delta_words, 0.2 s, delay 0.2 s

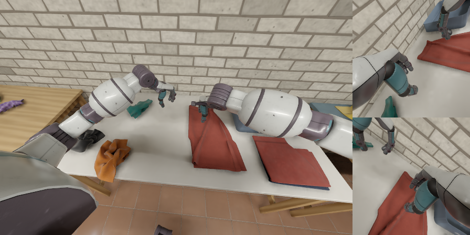R 150 528 497, 0 100 0, 3 0 100, 54, tips 21 21 153, 30 96 154, 6 95 155. L -57 527 609, 1 100 0, -67 1 -74, 54, tips 21 -21 153, 30 -95 154, 5 -95 155. Base. Head 22 48. Camera 1490, 0 74 67, 100 0 0

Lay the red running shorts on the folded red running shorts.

R right 0 open 1t500500500i500500500m500500500 L right 0 open 1t500500500i500501500m500500500 B500441525 E499500
